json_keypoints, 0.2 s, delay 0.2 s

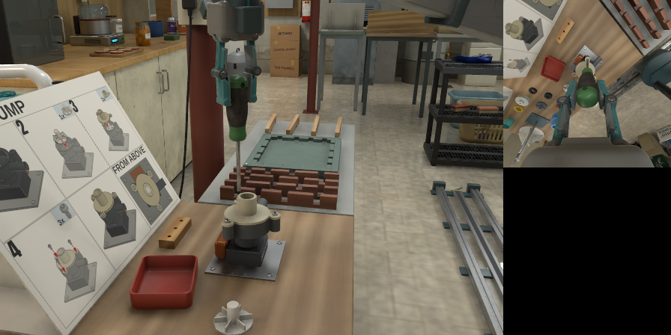R 850 346 263, 0 0 -100, -72 -69 0, 32. Base. Camera 678 1035 407, 20 -92 -35, -98 -21 0
{"arm": {"points": [850.5, 346.0, 382.6, 869.3, 363.8, 262.6, 831.6, 327.6, 262.6]}, "base": [0.0, 0.0, 0.000]}

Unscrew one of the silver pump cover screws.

{"arm": {"points": [849.0, 346.7, 380.6, 847.4, 356.4, 260.6, 851.2, 336.6, 260.6]}, "base": [0.0, -0.2, 0.000]}
